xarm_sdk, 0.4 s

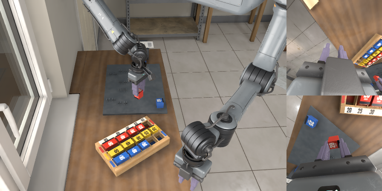R 158 -237 130, 0 0 -100, 100 1 0, 33. L 460 213 204, 0 0 -100, 0 -100 0, 30. Base. Camera 895 374 946, -59 -46 -66, -63 78 1
right.set_servo_cartesian([158.4, -236.6, 129.5, 179.8, 0.0, 90.4])
right.set_gripper_position(301)
left.set_servo_cartesian([459.8, 213.0, 204.1, -179.9, 0.0, 0.2])
left.set_gripper_position(274)
base.move(0.0, 0.0, 0.0)

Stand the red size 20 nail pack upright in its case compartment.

right.set_servo_cartesian([183.9, -198.7, 129.8, 179.9, 0.0, 56.1])
right.set_gripper_position(275)
left.set_servo_cartesian([460.2, 213.4, 204.1, -179.9, -0.1, 0.2])
base.move(0.0, -0.2, 0.0)
